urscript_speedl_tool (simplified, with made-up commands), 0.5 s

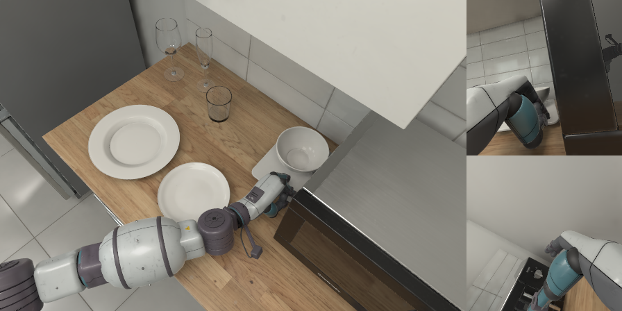R 289 595 -177, 35 -3 94, 94 6 -34, 119, tips 21 -14 152, 30 130 154, 6 130 155. L 194 807 374, 68 68 28, -32 61 -72, 0, tips 29 -54 100, 26 -60 154, 9 -54 93. Camera 835, 4 85 52, 100 -4 0

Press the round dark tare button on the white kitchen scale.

right: speedl(in_tool([0.000, 0.000, 0.000, 0.00, 0.00, 0.00]), a=5)
right: rq_move(0)
right: set_thumb([0.000, 0.000, 0.000])
right: set_index([0.000, 0.000, 0.000])
right: set_middle([0.000, 0.000, 0.000])
left: speedl(in_tool([0.024, -0.055, -0.089, 0.00, 0.00, 0.00]), a=5)
left: rq_move(255)
left: set_thumb([0.000, 0.000, 0.000])
left: set_index([0.000, 0.000, 0.000])
left: set_middle([0.000, 0.000, 0.000])
